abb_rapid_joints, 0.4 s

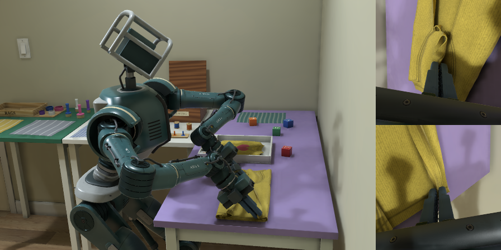R joints 85 58 -101 123 39 -64 -13, 500 -212 802, 65 4 -76, 75 5 66, 4. L joints 85 22 -104 129 35 -98 22, 414 48 809, 70 3 -71, -71 -3 -70, 3. Torso joints 266. Base. Camera 646 -1453 1497, -26 92 -31, 96 26 -5
T_ROB_R: MoveAbsJ [85.0,58.4,-101.2,123.5,38.7,-63.6,-13.4], vmax, fine, tool0;
T_ROB_R: g_MoveTo 4.1;
T_ROB_L: MoveAbsJ [85.0,22.0,-104.2,128.7,34.8,-97.6,21.8], vmax, fine, tool0;
T_ROB_L: g_MoveTo 3.3;
Set_torso [266.3];
Set_base [0.0,0.0,0.0];

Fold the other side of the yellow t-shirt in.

T_ROB_R: MoveAbsJ [85.5,58.1,-101.0,122.9,40.6,-63.8,-14.4], vmax, fine, tool0;
T_ROB_R: g_MoveTo 0.0;
T_ROB_L: MoveAbsJ [85.2,22.4,-103.1,128.3,37.0,-97.0,20.7], vmax, fine, tool0;
T_ROB_L: g_MoveTo 18.3;
